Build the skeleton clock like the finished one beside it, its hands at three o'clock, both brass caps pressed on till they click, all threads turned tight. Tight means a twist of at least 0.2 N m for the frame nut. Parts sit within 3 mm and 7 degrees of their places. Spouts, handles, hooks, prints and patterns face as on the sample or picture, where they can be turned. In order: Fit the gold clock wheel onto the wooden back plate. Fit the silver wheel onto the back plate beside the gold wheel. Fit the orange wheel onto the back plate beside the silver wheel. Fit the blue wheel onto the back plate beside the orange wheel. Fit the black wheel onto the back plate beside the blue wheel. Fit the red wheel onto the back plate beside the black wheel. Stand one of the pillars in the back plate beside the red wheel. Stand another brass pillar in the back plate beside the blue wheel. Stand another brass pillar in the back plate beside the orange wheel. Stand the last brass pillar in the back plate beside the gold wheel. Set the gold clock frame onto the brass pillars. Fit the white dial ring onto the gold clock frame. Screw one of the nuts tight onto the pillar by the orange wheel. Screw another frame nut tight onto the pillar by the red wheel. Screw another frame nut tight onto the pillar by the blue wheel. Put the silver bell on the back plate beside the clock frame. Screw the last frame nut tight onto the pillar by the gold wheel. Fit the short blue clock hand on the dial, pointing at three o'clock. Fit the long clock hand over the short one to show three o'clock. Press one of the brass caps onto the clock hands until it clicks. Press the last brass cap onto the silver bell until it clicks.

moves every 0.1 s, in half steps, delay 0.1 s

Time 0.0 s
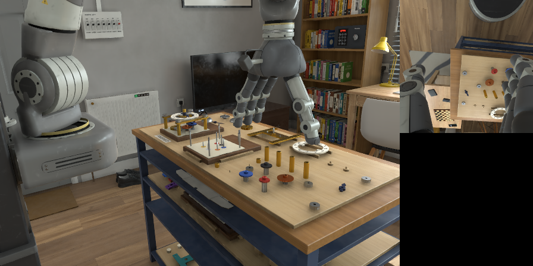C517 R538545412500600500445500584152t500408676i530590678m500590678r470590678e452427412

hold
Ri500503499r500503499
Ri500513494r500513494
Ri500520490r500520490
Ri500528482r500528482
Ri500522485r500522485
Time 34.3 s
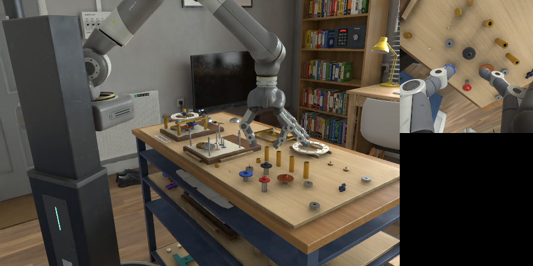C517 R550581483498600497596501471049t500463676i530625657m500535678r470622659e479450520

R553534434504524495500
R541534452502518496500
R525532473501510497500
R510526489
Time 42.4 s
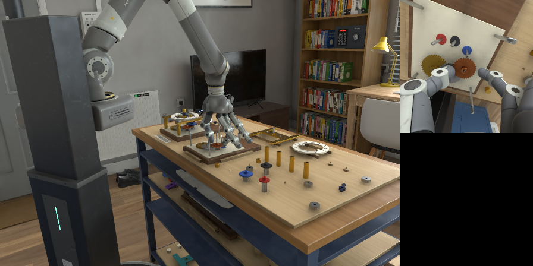C517 R513592535500600500572500431043t500466676i530625657m500532678r470623659e458440546

R513462459500490500500r500501499
R524470429500484500500
R533482405500480500500
R536494391498476501500
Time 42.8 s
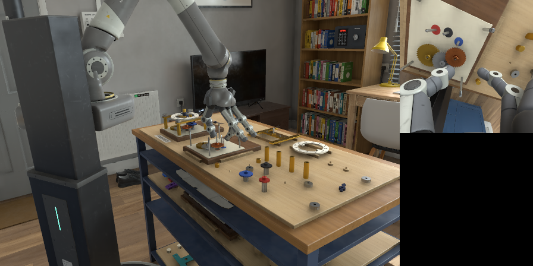C517 R516585527501600500577500436043t500466676i530625657m500532678r470624658e457437540

R537500385498474501500
R537502388500474500500
R536504391500476500500
R533506397499478498500
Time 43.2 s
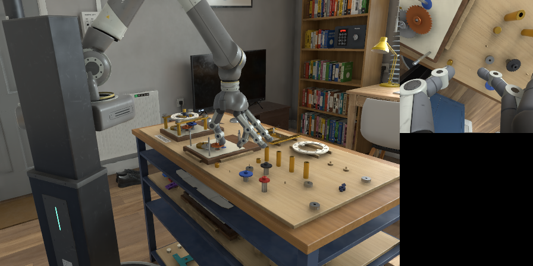C517 R524585502500600500588500452043t500466676i530625657m500532678r470623658e466440527

R529508409500480500500
R524508424500482500500
R520512441499486498500
R512516462499492498500
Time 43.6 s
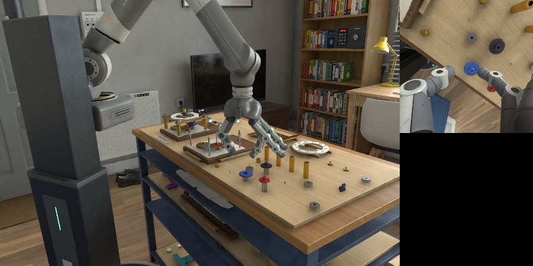C517 R530587482499600501594501467043t500466676i530625657m500532678r470623658e473444516

R506516482
R501512494
R500506500
hold
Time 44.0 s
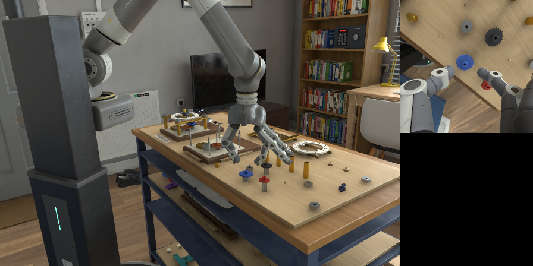C517 R532590477500600500596500471043t500466676i530625657m500532678r470623658e477447512

hold
R500502500m500499500
R500514500t500504500m500495500
R500528500500498500500
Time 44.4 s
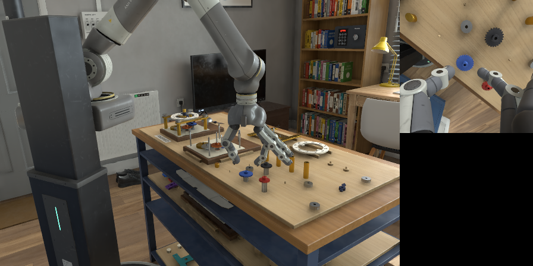C517 R532591477500600500596500470043t500466676i530625657m500532678r470623658e477447512

R500534500t500504500m500495500
R500532500t500504500m500495500
R500520500t500504500m500495500
Rt500504500m500495500
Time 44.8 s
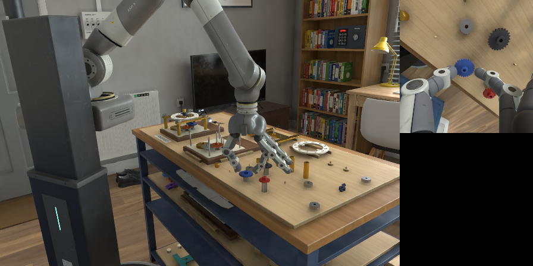C517 R532598477500600500596500471032t500470676i530625657m500525678r470623659e480451511

R500502500t500504500m500495500
Rt500504500m500495500
Rt500504501m500495500
Rt500504501m500494500
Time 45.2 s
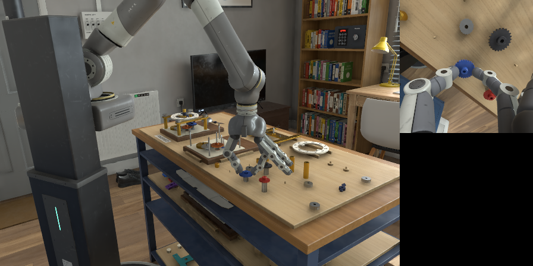C517 R532598477500600500596500471023t500474676i530625657m500521678r470623659e481451511

Rt500504500m500494499
Rt500506500m500494500
Rt500503499m500495498
Rt500509497i500497502m500487495r500499501
R500500500t500514494i500493506m500479490r500495504
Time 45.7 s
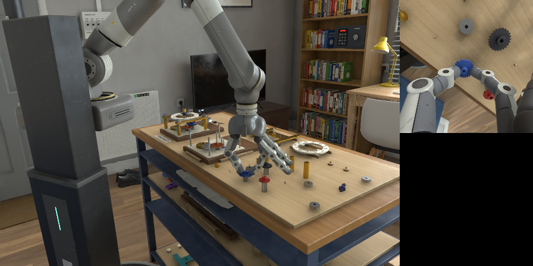C517 R532598477500600500596500471018t500477677i530625657m500518679r470623659e481451511

R498486501t500516493i500492507m500476489r500491507
R498470504500502500500t500516494i500492506r500491507
R492458529500508500500i500492506r500492506
R487454559500514500500i500492506r500492505
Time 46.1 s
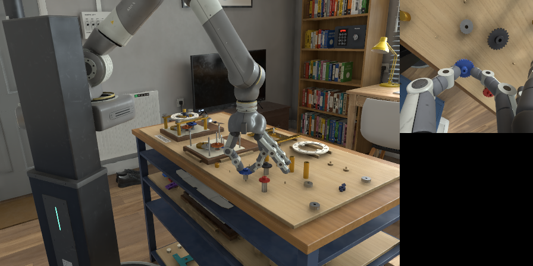C517 R532595477500600500596500471018t500477676i530617663m500518679r470616665e479449511

R485458589498518501500i500492505r500492505
R480468609498524501500i500492505r500492505
R476476618500526500500r500492505
R476478621500526500500i500494504r500493504
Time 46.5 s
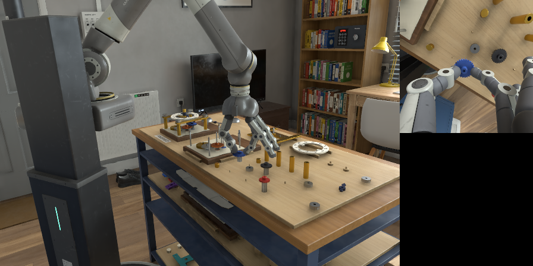C517 R528585498501600500589499455018t500477676i530606671m500518679r470605671e467441527

R476480618501526502500i500494503
R477482615501526502500
R480484604500524500500i500498501r500498501
R481488591500520500500i500497501r500498501
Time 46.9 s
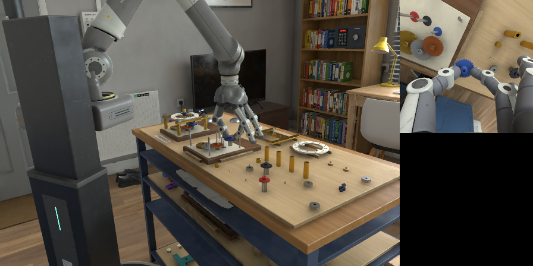C517 R524582521501600500580499440018t500477676i530600674m500518679r470600674e460438538

R485494575501518502500
R489500558501514502500
R494506536502508499500i500497501r500498500
R495510519502504499500
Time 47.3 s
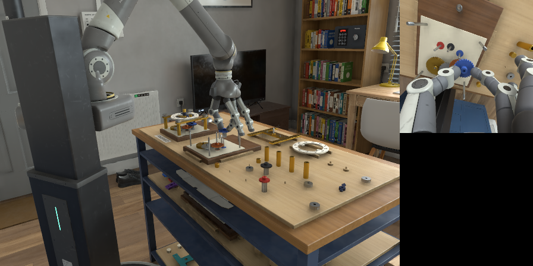C517 R520580538500600499571499429018t500477676i530597675m500518679r470598675e454438546

R497508507
Rr500498501
hold
hold
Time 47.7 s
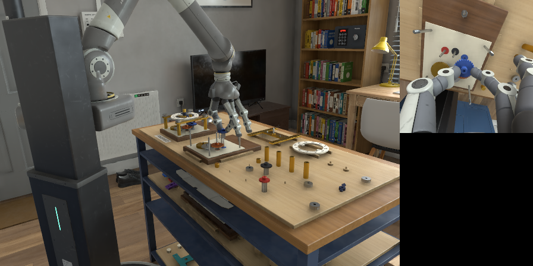C517 R520582541501600500569499428018t500477676i530595676m500518679r470596676e454438548

R502502499
R502506499
R500510500
R498510501
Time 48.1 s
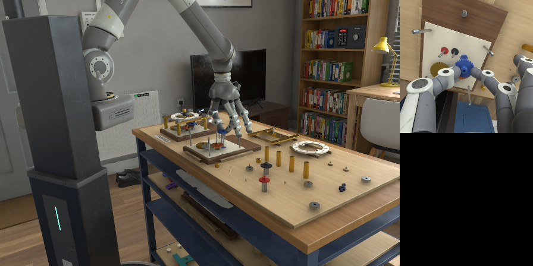C517 R520582540501600500570499428018t500477676i530595676m500518679r470594676e455439548

R500498500
R500496500
hold
hold
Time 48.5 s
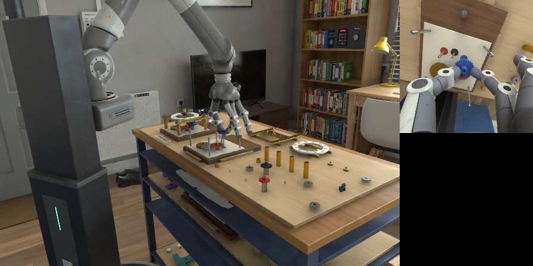C517 R520583540501600500570500428018t500477676i530595676m500518679r470594676e455439548

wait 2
R500500500
R500502500
R500504500
R500506500
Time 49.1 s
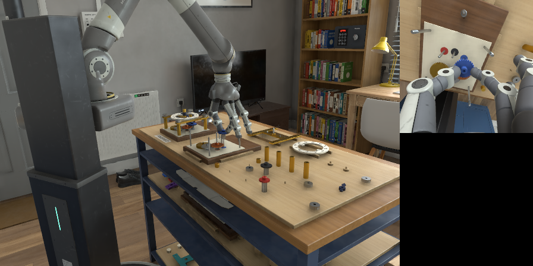C517 R520583540501600500570499428018t500477676i530595676m500518679r470594676e455439548

R500510500
R500512500
R500510500
R500510500
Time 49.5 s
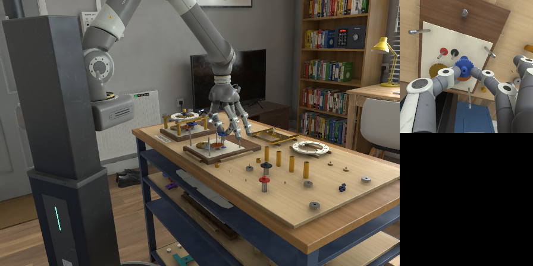C517 R520585541500600500570500428018t500477676i530595676m500518679r470594676e456440548

R500510500
R500510500
R500512500
R502512499
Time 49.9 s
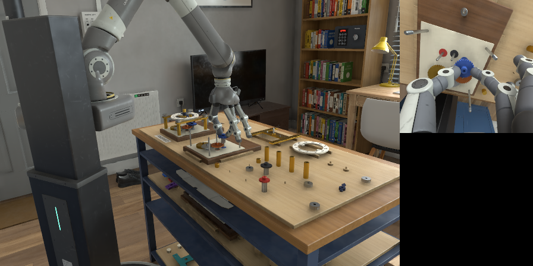C517 R520587541501600500570500428018t500477676i530595676m500518679r470594676e458441549

R502510499
R500510500500500500500
R500512500
R500512500
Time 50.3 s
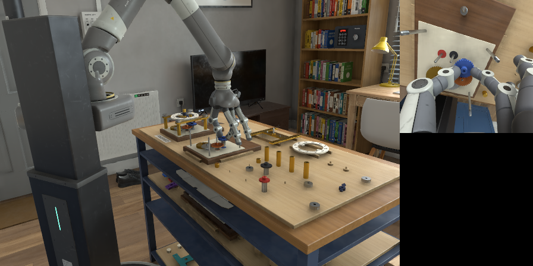C517 R520590540500600500570500428018t500477676i530595676m500518679r470594676e459443549

R500510500
R500508500
R502506499
R500500500
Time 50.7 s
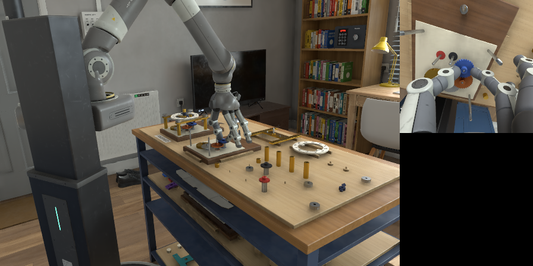C517 R520592540500600500570500428018t500477676i530595676m500518679r470594676e461444550

hold
hold
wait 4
Rt500511495i500504498m500482492r500505498
Rt500498498i500516492m500500497r500517491
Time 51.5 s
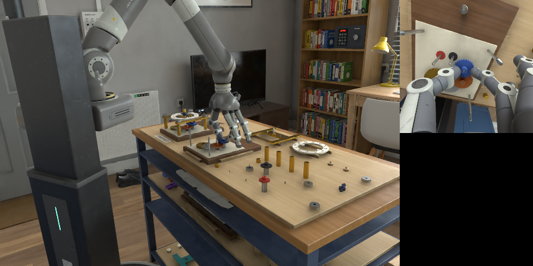C517 R520592540500600500570500428018t500477676i530595676m500518679r470595676e461444550

R500498500t500486499i500522487m500516499r500522487
Rt500483500i500521487m500521500r500519488
Rt500484501i500514489m500521501r500515489
Rt500491500i500510492m500510500r500511491
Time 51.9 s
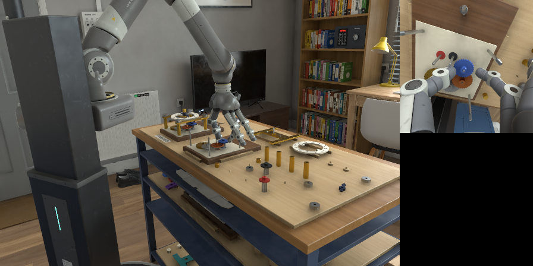C517 R520592540500600500570500428044t500465676i530617663m500532678r470616664e461444550

Rt500497500
Rt500499500i500504497r500503497
R500490500r500501499
R502476499
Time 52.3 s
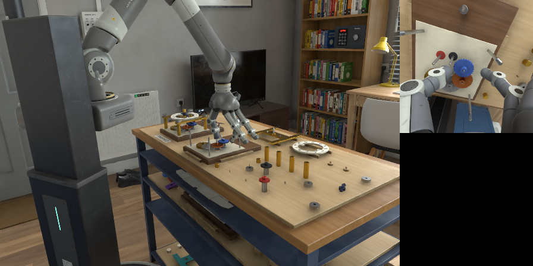C517 R520592540500600500570500428055t500460676i530625657m500538678r470624657e461444550

R510468482500504500500
R523464460500508500500
R537474435500512500500
R550490410498516501500
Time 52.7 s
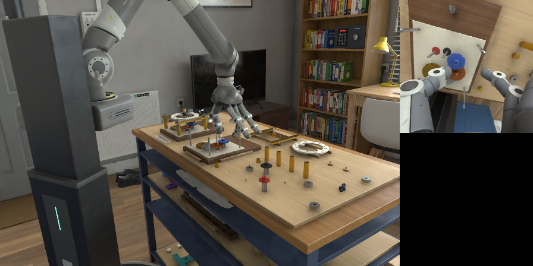C517 R523585535501600500567499425055t500460676i530624658m500538678r470625657e459441547

R557502399498518501500
R559508398500518500500
R557508399499518498500
R556510400499520498500
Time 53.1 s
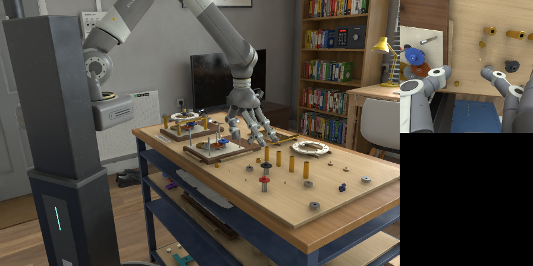C517 R536585513500600499556500417055t500460676i530624658m500538678r470625657e469445540

R552512409499518498500
R545512421499514498500
R536514436499512498500
R528516450499510498500
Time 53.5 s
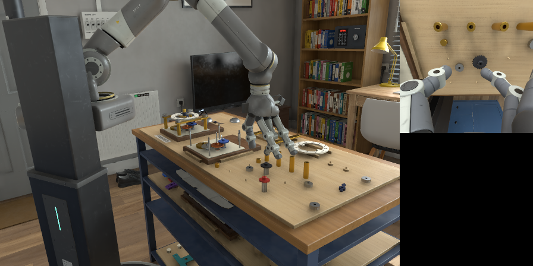C517 R546588493500600499545499411055t500460676i530624658m500538678r470625657e480453532

R519518470499506498500
R510518487
R502512496
hold
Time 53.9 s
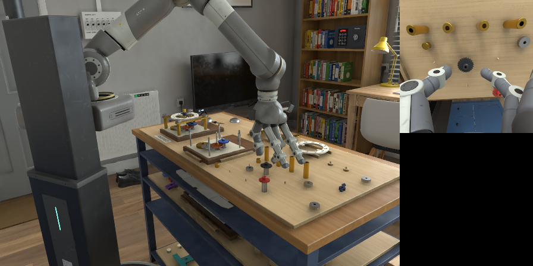C517 R550592487500600499541499409055t500460676i530624658m500538678r470625657e485459529

hold
hold
R498510501t500505500m500496500
R498522501
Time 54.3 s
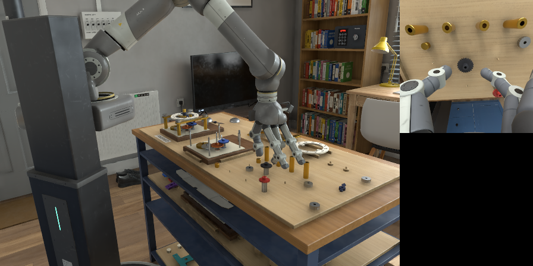C517 R550592487501600499541498409055t500460676i530624658m500538678r470625657e486459529

R500532500t500505500m500496500
R500534500t500505500m500496500
R499524498t500505500m500496500
R500512500t500505500m500496500
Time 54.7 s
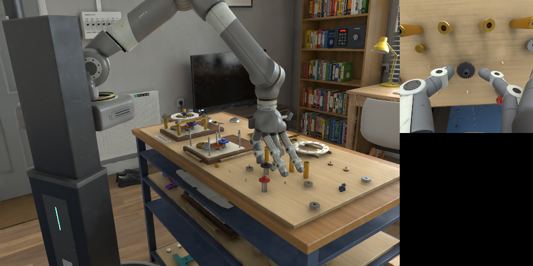C517 R549599488500600499541499409045t500465676i530624658m500533678r470625657e488462528

R500504500t500505500m500496500
Rt500505500m500496500
Rt500505500m500496500
Rt500501500m500496500
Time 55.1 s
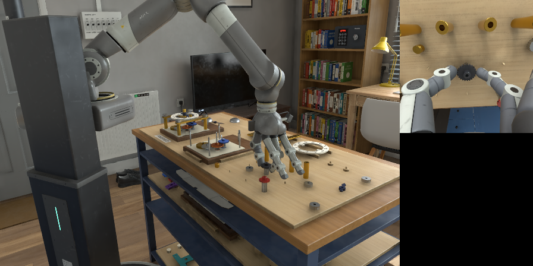C517 R550600487501600499541498409035t500471676i530624658m500529678r470625657e489463528

Rt500503499m500496499r500499501
Rt500508497i500498502m500488496r500495505
Rt500514495i500494505m500480493r500493506
Rt500514495i500490508m500479493r500493506
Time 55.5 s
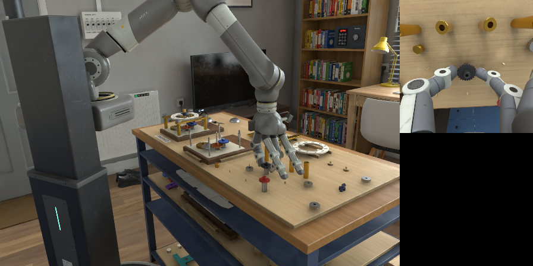C517 R550600487501600499541498409033t500472676i530623659m500527677r470623659e489463528

R500498500t500514495i500491507r500490508
R500484500t500514496i500492506r500493505
R498466504500504500500i500492505r500494504
R492448517500512500500i500492505
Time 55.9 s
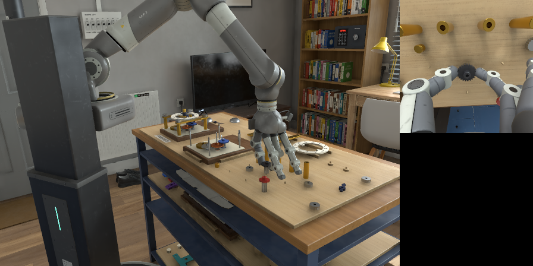C517 R550598487501600499541498409031t500472675i530613667m500527677r470611668e488462528

R482438535500526500500i500492505m500479493r500496502
R469440564500546500500i500492505r500495503
R455452587500564500500i500493504r500494503
R449464600498572501500r500494503
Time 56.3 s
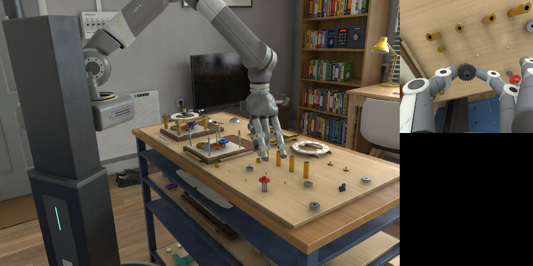C517 R543584500501600499508499400031t500473675i530602674m500527677r470605672e476452541

R447474601499574503500
R447480601501576502500i500498501r500495502
R447482601501576502500i500498501r500495502
R447482601501574502500r500495502
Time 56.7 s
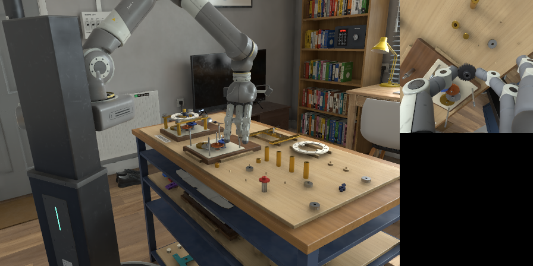C517 R533579520500600499459499409031t500473675i530599675m500527677r470599674e465450555

R449486600500572500500
R452492590500568500500
R458500580501560502500
R468514562501546502500
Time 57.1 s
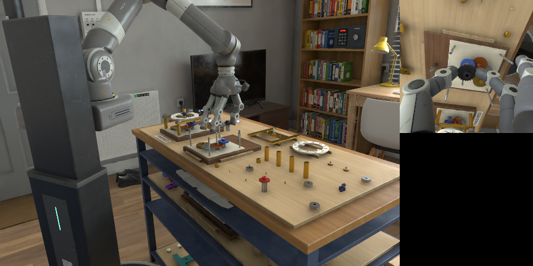C517 R522577541500600499418499443031t500473675i530598675m500527677r470596676e449451571

R478524544499534503500
R489524523501518502500
R496520509500506500500
R499512498
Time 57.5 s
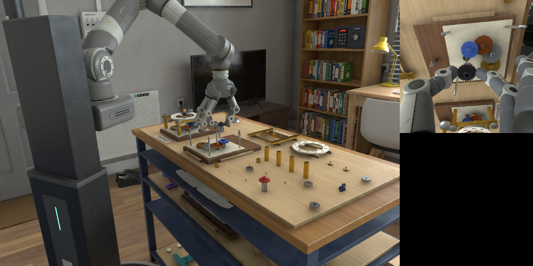C517 R518581549499600499407498462031t500473675i530598675m500527677r470596676e443456580

R500504500
hold
hold
hold
R500504500498500501500
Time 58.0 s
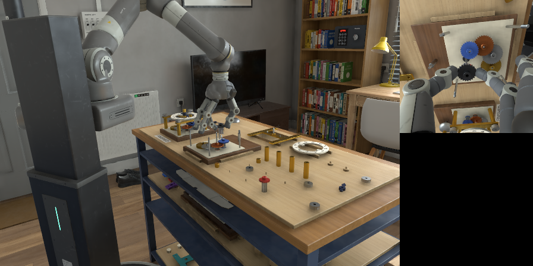C517 R518582549499600499407498462031t500473675i530598675m500527677r470596676e443457581

R502508499497500502500
R502510499497500502500
R502510499
R499510498
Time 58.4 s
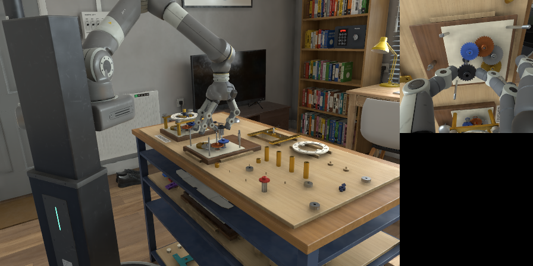C517 R518584549497600497408496462031t500473675i530598675m500527677r470596676e445459582

R499512498
R500510500t500511497i500499500m500487496r500499501
R500510500t500510498m500489497
R500510500i500499500m500488497
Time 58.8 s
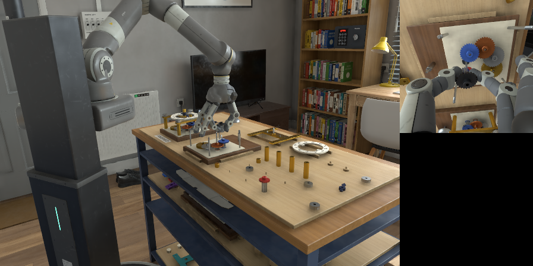C517 R518586549497600497408496462011t500481673i530598675m500515674r470595676e445460582

R500510500t500510497i500498501m500486495
R500510500t500510497m500485495
R500510500t500511496i500498501m500484494
R500510500
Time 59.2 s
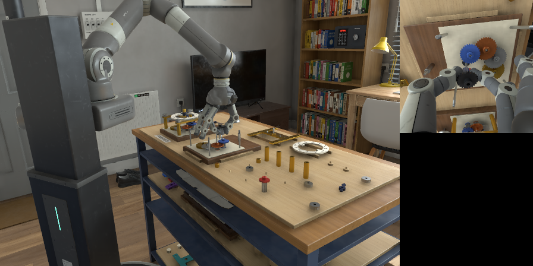C517 R518588549497600497407496462010t500482674i530596676m500515675r470595677e446461583

R500500500
hold
hold
hold
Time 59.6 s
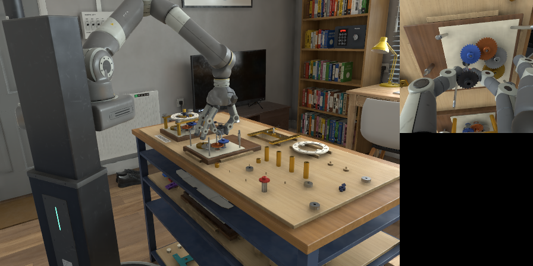C517 R518589549497600497407496462010t500483674i530595676m500515676r470595677e447461583

hold
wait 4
R500502500
R500508500
R500512500
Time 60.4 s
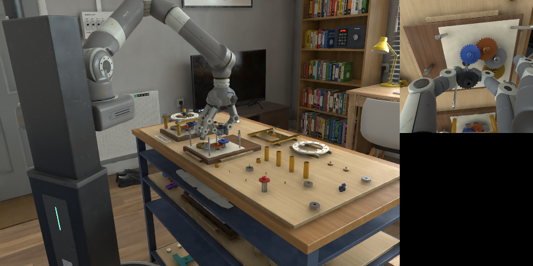C517 R518589549498600497407497462009t500483674i530595676m500515676r470595677e447461583

R498514501
R498516501
R500498500t500509497m500483493
hold
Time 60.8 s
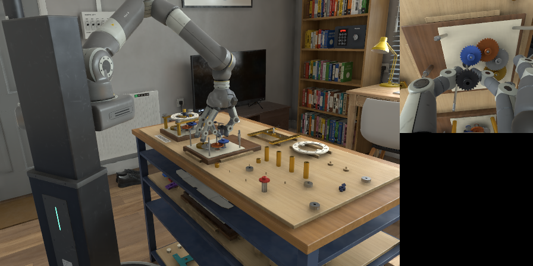C517 R518591549498600497407497462009t500483674i530595676m500515676r470595677e448462583

R498498501
hold
hold
hold
R499482498
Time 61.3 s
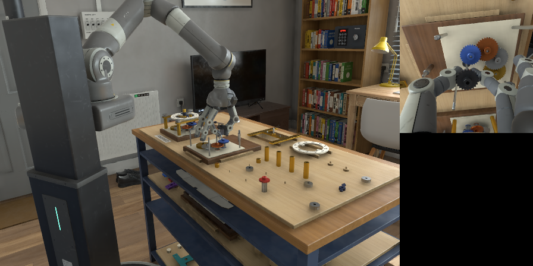C517 R518590549497600497407496462009t500482674i530595676m500515676r470595677e447462583

R499466498
R500464500
R498472501
R500484500
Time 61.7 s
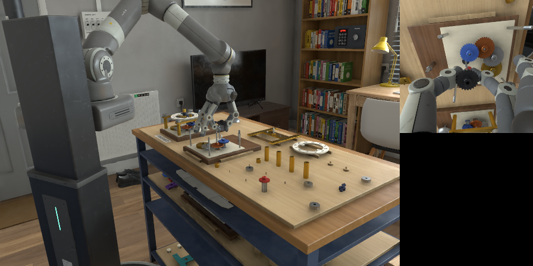C517 R518584549498600497407497462009t500482674i530595676m500515676r470595677e445459582

hold
hold
R500500500t500510497m500482493
R500500500
R500508500494500499500
